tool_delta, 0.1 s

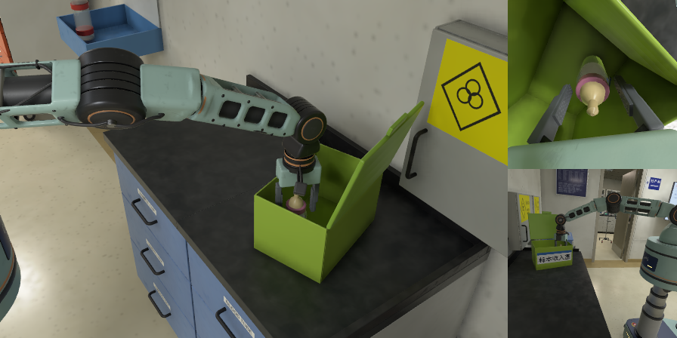R 96 742 861, 0 100 0, -99 0 -17, 66. Camera 847, 0 59 81, 100 0 0

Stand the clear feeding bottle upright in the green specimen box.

R500501498500500500501
